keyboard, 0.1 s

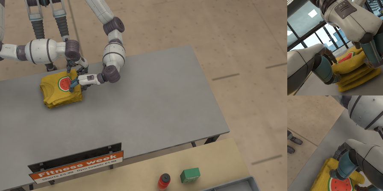R -320 1689 1123, -49 86 -15, 82 51 24, 47, tips 22 24 153, 30 91 154, 6 92 154. L -288 1693 996, -52 84 -14, 81 54 24, 48, tips 21 -24 153, 30 -92 154, 6 -92 154. Base. Camera 1795, 6 87 49, 100 -7 0

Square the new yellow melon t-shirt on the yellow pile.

R> d1 w1 l1 L> d2 f1 w1 l1 x1
